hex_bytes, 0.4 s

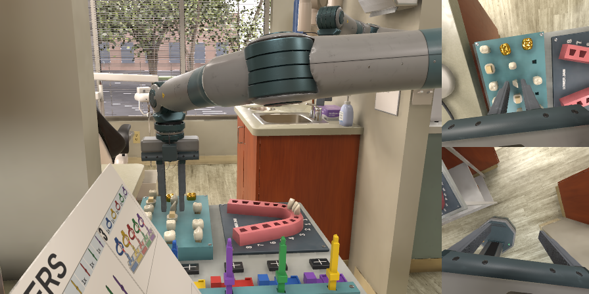R 345 146 1241, 0 100 0, 44 0 90, 128. L -115 351 831, 1 100 0, 100 -1 8, 31. Base. Camera 374, 0 24 97, 100 0 0

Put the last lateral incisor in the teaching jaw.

8008008008008008000008007FC80C800800800C2E800800800
